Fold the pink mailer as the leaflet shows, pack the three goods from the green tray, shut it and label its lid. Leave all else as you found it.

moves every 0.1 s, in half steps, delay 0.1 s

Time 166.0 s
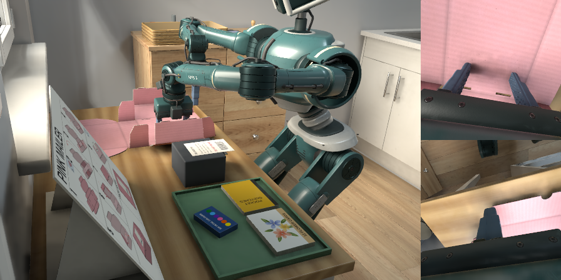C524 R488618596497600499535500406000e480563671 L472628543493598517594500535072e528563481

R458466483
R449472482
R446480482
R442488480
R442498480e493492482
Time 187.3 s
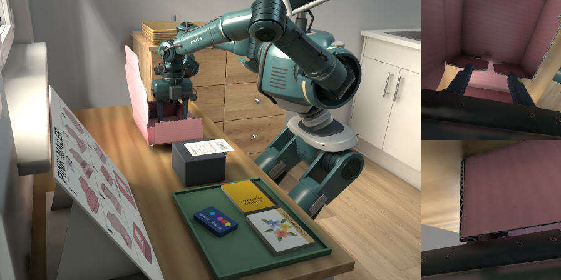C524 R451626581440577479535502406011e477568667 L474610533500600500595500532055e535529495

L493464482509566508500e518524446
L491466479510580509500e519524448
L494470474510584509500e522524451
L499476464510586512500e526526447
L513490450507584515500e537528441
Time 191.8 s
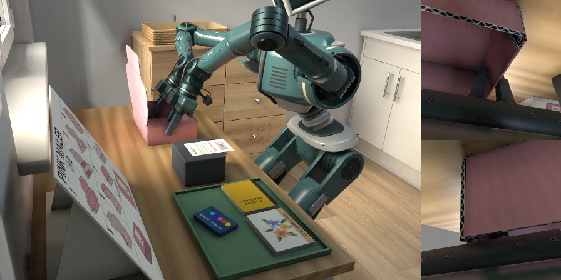C524 R450626581440577479535502406010e477568666 L469620531450585481535500407014e534534490

L494526487485496523500
L497538487490496513500
L500548487
L501554486e481540493
L503552485e483550483
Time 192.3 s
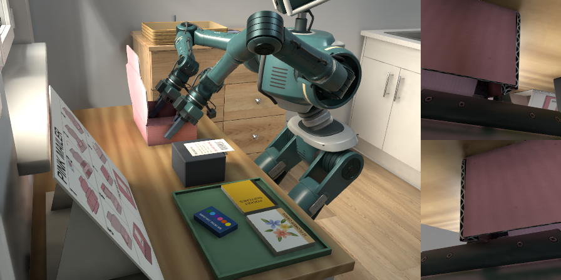C524 R450626581440577480535502406010e477568666 L469624530438575476535499406010e531538490

L503552485e484546487
L501548486496498498497
hold
L500544484494498499500
hold
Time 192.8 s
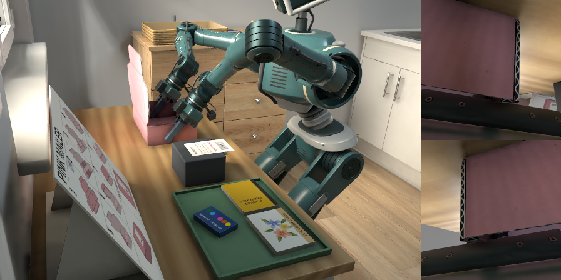C524 R450626581440577479535502406010e477568666 L469625531439576477536500407009e531541488

hold
R494534505501500507530 L498544486496498501540
R493540504 L498544488496498501540
R493542504 L498544488496498501540
L497540490494498502540
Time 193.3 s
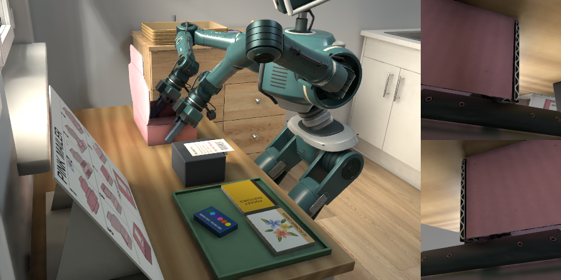C524 R450626581440577480535502406025e477568666 L469625530441577477536499407024e531541488

R494534502 L496532493494498505540
R494524502 L496520495495498507540
R496510501 L497504497497498505540
R496494498498500507500e500494497 L497488500498498504540
R496480495497498500500 L501470502501498502534
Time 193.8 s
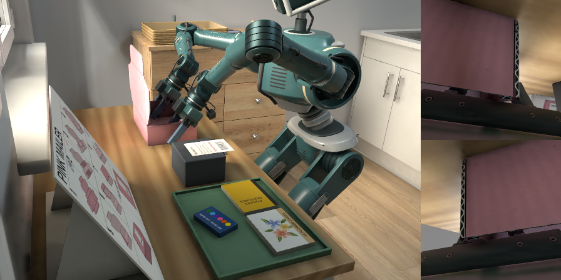C524 R451625581441578480535503406040e477568666 L469625530442578476536498407069e531540488

R499464496498498494500 L508452501506500492500
R507450502505498481500 L522434498513498469500e537484467
R515438508510498468500 L532420492522494451500e539492460
R518434519512498461500 L538430471530476452500e541496458
R517438533515496462500 L539452447532456463500e541500458
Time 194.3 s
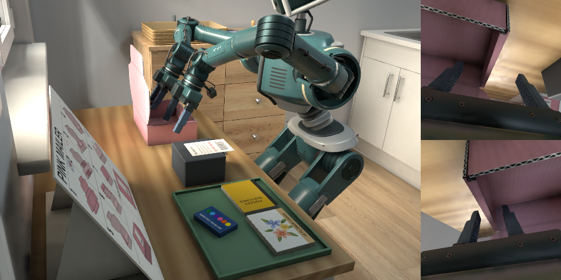C524 R452613582455588483536501407040e479560667 L474609529464592485540501408098e540536480

R511448551515490464500 L541470427528444469500e543508454
R502454566513486469500 L543478415527440473500e549512449
R496460573513486471500 L553486407519438482500e562512446
R494462575514486470500 L563494398512438490500e579510445
R494462575514486470500 L572500393506440495500
